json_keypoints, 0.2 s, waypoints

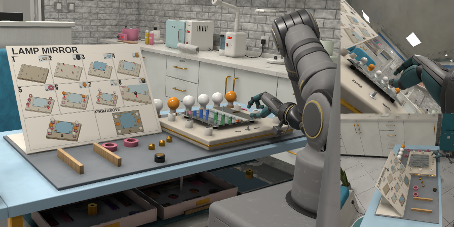R 540 -274 940, 85 3 -53, 53 1 85, 6, tips 13 25 105, 13 53 105, 5 36 61. Base. Camera -365 647 1234, 80 -55 -24, -56 -83 4
{"arm": {"points": [438.5, -278.4, 1003.7, 533.5, -274.6, 929.3, 547.3, -274.3, 951.5], "thumb": [12.6, 25.4, 104.5], "index": [12.8, 52.6, 105.0], "middle": [5.3, 35.7, 61.0]}, "base": [0.0, 0.0, 0.000]}

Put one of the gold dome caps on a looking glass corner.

{"arm": {"points": [435.8, -278.7, 1021.4, 528.4, -275.3, 944.1, 542.6, -274.9, 965.4], "thumb": [12.5, 26.3, 104.0], "index": [12.6, 52.3, 105.0], "middle": [5.2, 35.8, 61.8]}, "base": [0.0, 0.1, 0.000]}
